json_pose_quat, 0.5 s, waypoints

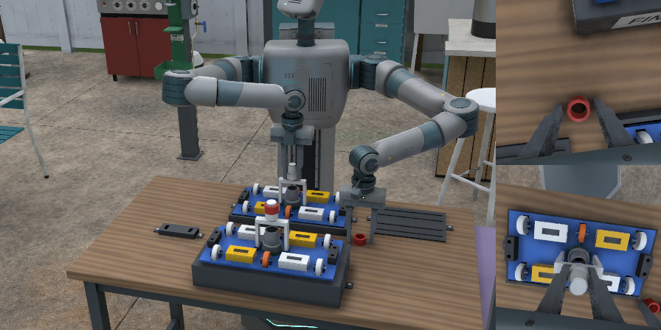R 447 -35 141, 1 0 -100, 20 98 0, 33. L 612 172 17, 0 0 -100, -18 -98 0, 56. Base. Camera 2129 24 994, -89 -11 -44, -10 99 -4
{"right": {"position": [0.447, -0.035, 0.141], "rotation": [0.005, 0.098, 0.995, -0.001], "gripper": 0.033}, "left": {"position": [0.612, 0.172, 0.017], "rotation": [0.000, 0.996, -0.089, 0.001], "gripper": 0.056}, "base": [0.000, 0.000, 0.000]}

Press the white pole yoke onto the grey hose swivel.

{"right": {"position": [0.445, -0.035, 0.141], "rotation": [-0.001, 0.098, 0.995, 0.001], "gripper": 0.048}, "left": {"position": [0.611, 0.173, 0.018], "rotation": [0.000, 0.996, -0.088, 0.001], "gripper": 0.016}}
